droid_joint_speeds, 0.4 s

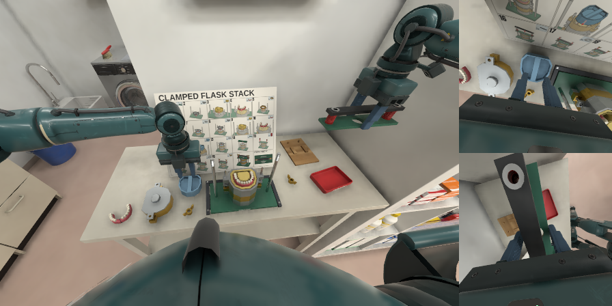R joints 120 69 -109 91 -80 99 -68, 447 -426 245, 0 -1 -100, -100 1 0, 52. L joints 91 30 -101 102 89 -80 72, 436 89 88, 0 0 -100, -2 -100 0, 31. Torso joints 422. Base. Head -7 46. Camera 110 -11 501, 69 -9 -72, -12 -99 0

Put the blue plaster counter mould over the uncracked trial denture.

[0.00, 0.00, 0.00, 0.00, 0.00, 0.00, 0.00, 0.64, -0.16, -0.03, -0.07, -0.06, -0.16, 0.12, 0.00, 0.72, 0.000, 0.000, 0.000, 0.000, 0.00, 0.00]
